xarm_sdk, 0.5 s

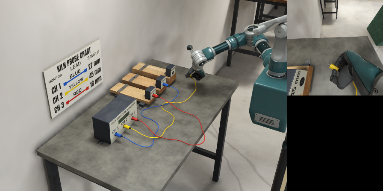R 576 -294 899, 55 9 -83, -33 -89 -31, 3, tips 19 33 106, 18 58 107, 6 45 64, -10 43 57, -22 41 51. Base. Camera -171 1414 1957, 45 -71 -54, -85 -53 -1
arm.set_servo_cartesian([575.6, -293.6, 899.2, -159.3, -27.7, -30.3])
arm.set_gripper_position(24)
arm.move_thumb(18.5, 33.4, 105.8)
arm.move_index(18.4, 57.6, 107.3)
arm.move_middle(6.3, 44.5, 63.6)
arm.move_ring(-9.9, 42.9, 56.7)
arm.move_little(-22.1, 41.2, 51.4)
base.move(0.0, 0.0, 0.0)

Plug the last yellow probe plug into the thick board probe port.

arm.set_servo_cartesian([604.8, -255.8, 909.8, -152.5, -21.9, -14.7])
arm.set_gripper_position(6)
arm.move_thumb(18.6, 34.8, 104.7)
arm.move_index(19.4, 54.1, 105.4)
arm.move_middle(6.3, 45.3, 63.7)
arm.move_ring(-9.9, 42.9, 55.9)
arm.move_little(-21.3, 41.4, 51.8)
